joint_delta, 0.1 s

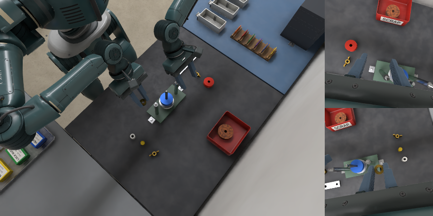R joints 91 37 -95 128 -121 88 94, 424 -100 157, 49 -1 -87, -1 -100 0, 21. L joints 103 27 -113 113 -118 68 94, 488 75 126, 50 -1 -86, -1 -100 1, 53. Torso joints 429. Base. Camera 677 -271 864, -24 26 -94, 76 65 -2

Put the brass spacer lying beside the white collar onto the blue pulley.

R490383512404501514516490 L446582456470425424445501 B500500500
